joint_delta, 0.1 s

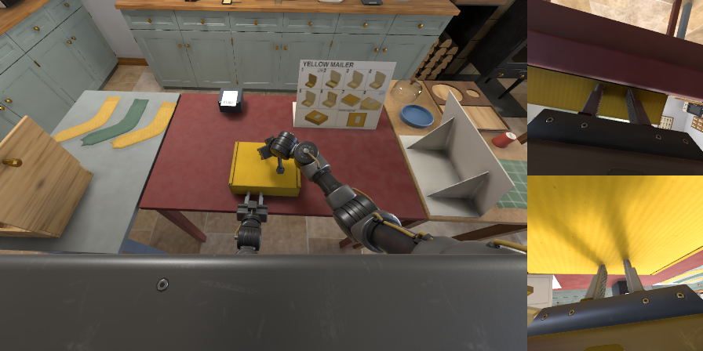R joints 29 1 -34 74 -25 -59 33, 628 -10 81, 52 28 -80, -48 88 0, 30. L joints -6 0 -53 84 49 -14 4, 443 37 20, 92 -4 -40, 5 100 0, 41. Torso joints 876. Base. Head 0 60. Camera 113 0 755, 50 0 -86, 0 -100 0

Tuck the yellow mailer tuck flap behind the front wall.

R502497499481497502498501 L510497506492495496504500 B500500500 E500500
